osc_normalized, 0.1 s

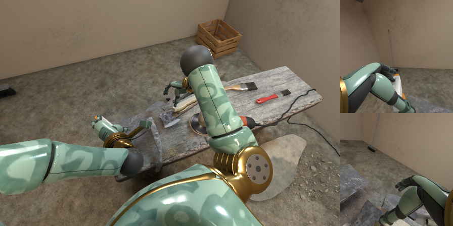R 432 -297 107, -1 43 -90, 99 -10 -6, 73, tips 12 -3 104, 18 82 106, 3 82 105. L 389 -32 233, 54 -30 -79, -77 -56 -30, 79, tips 13 11 103, 18 -89 104, -1 -72 107. Camera 108 -44 649, 41 -32 -85, -61 -79 0

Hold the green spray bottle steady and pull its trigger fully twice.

[0.000, 0.000, 0.000, 0.000, 0.000, 0.000, -0.81, 0.000, 0.000, 0.000, 0.000, 0.000, 0.000, 0.000, 0.000, 0.000, 0.000, 0.000, 0.000, 0.000, 0.000, 0.000, -0.97, 0.000, 0.000, 0.000, 0.000, 0.000, 0.000, -0.001, -0.035, -0.001]
